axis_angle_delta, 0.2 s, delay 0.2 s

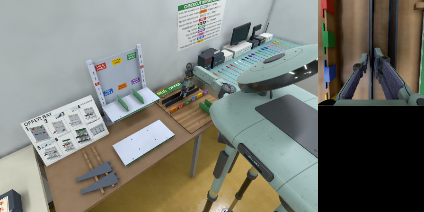R 850 -108 47, -8 30 -95, 98 21 -2, 14. Base. Camera -163 526 983, 69 -28 -66, -41 -91 -5

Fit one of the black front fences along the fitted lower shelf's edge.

position: 0.0 0.0 -0.2; rotation: 0.01 -0.08 -1.00 0.5; gripper: 0.0
base: 0.0 0.0 0.0
